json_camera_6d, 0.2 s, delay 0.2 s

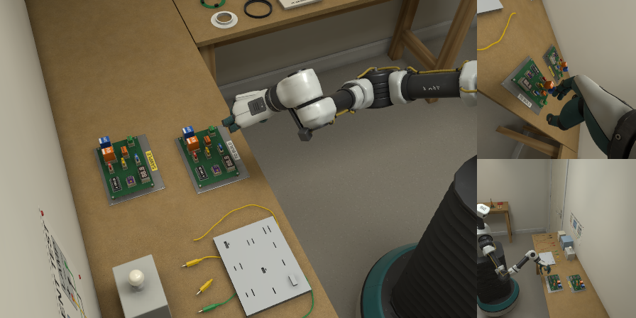R 13 -91 1320, -18 12 98, -94 29 -21, 40, tips 15 20 124, 24 74 125, 6 74 125, -10 40 66, -22 39 60. Base. Camera 1140, -1 -60 -80
{"arm": {"position": [0.013, -0.091, 1.320], "rotation": [0.303, 0.951, -0.059, -0.935, 0.285, -0.211], "gripper": 0.040, "thumb": [0.015, 0.020, 0.124], "index": [0.024, 0.074, 0.125], "middle": [0.006, 0.074, 0.125], "ring": [-0.010, 0.040, 0.066], "little": [-0.022, 0.039, 0.060]}, "base": [0.000, 0.000, 0.000]}

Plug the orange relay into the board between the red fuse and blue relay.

{"done": true}
